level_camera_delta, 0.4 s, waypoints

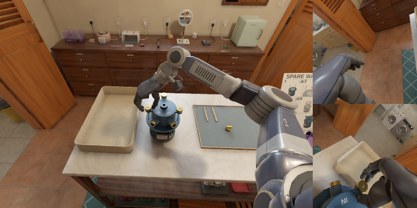R -33 435 422, -1 100 0, -99 -1 -16, 30, tips 16 24 124, 23 70 126, 7 70 125, -10 41 65, -21 40 59. L -492 332 181, 0 100 0, 53 0 -85, 96, tips 15 12 123, 21 -106 124, 4 -106 125, -13 -107 122, -28 -104 102. Base. Head -12 45. Camera 640, 1 70 71, 100 -1 0

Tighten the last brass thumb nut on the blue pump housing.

R501501499500497499493t499503500i500494500m500495500r500499501l500500500 L500500499 B500500500
